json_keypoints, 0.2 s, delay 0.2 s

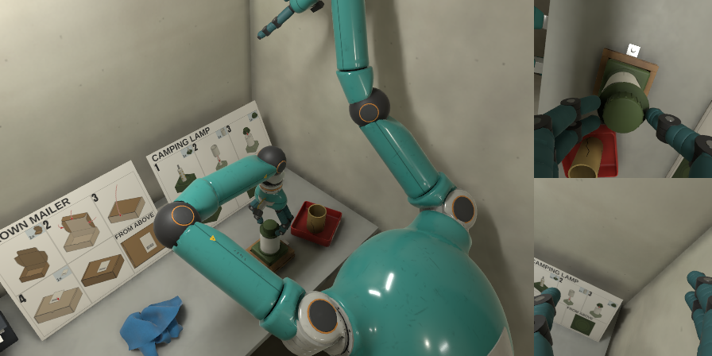R 635 -134 1421, 79 15 -60, 41 -85 33, 126, tips 0 -75 146, 12 74 147, -12 74 147. L 418 56 947, 0 0 -100, 94 34 0, 46, tips 0 32 145, 12 -31 146, -12 -31 146. Camera -176 568 1864, 56 -47 -69, -64 -77 0
{"right": {"points": [541.2, -151.4, 1493.0, 605.3, -71.9, 1396.5, 665.7, -195.7, 1445.1], "thumb": [0.0, -74.9, 145.6], "index": [11.5, 73.7, 146.7], "middle": [-11.5, 73.7, 146.7]}, "left": {"points": [418.4, 56.1, 1067.1, 449.7, 67.5, 947.2, 387.3, 45.0, 947.1], "thumb": [0.0, 32.4, 145.3], "index": [11.5, -30.9, 146.3], "middle": [-11.5, -31.3, 146.4]}}

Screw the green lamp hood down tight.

{"right": {"index": [11.5, 73.6, 146.8], "middle": [-11.5, 73.6, 146.8]}, "left": {"points": [417.5, 56.6, 1067.7, 433.5, 81.0, 947.8, 401.8, 32.6, 947.7], "thumb": [0.0, 29.4, 145.9], "index": [11.5, -24.2, 146.3], "middle": [-11.5, -24.5, 146.3]}}
